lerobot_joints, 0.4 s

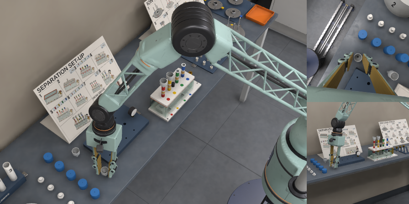R joints -36 49 99 23 31 85, 656 542 42, -8 19 -98, 93 36 0, 41. Torso joints 160. Camera 30 1064 1492, 37 -50 -78, -80 -60 1
{"j1.pos": -36.2, "j2.pos": 49.2, "j3.pos": 99.0, "j4.pos": 23.2, "j5.pos": 30.7, "j6.pos": 85.1, "grip.pos": 23, "t1.pos": 160.5}

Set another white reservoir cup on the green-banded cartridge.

{"j1.pos": -36.2, "j2.pos": 49.2, "j3.pos": 99.0, "j4.pos": 23.3, "j5.pos": 30.8, "j6.pos": 84.6, "grip.pos": 16, "t1.pos": 160.4}
